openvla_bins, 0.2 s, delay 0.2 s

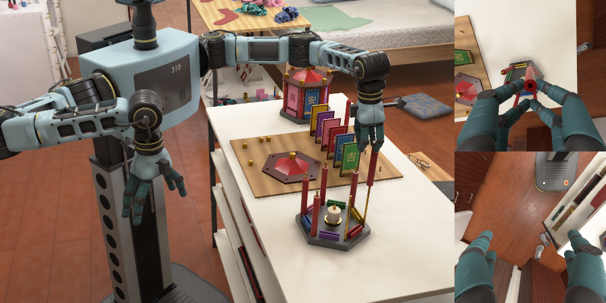R -157 109 1117, 1 86 52, 68 -39 63, 112, tips 19 -66 131, 19 66 131, -19 66 131, -19 -66 131. L 367 -15 1339, 10 85 51, 4 51 -86, 11, tips 18 13 130, 19 -14 130, -19 -5 131, -19 5 131. Base. Camera 979, -1 -86 -51

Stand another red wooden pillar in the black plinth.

128 128 128 128 128 128 255 128 128 128 128 128 128 128 128 128 128 128 128 128 150 141 128 128 128 0 128 128 128 128 128 128 128 128 128 128 128 128 128 128 128
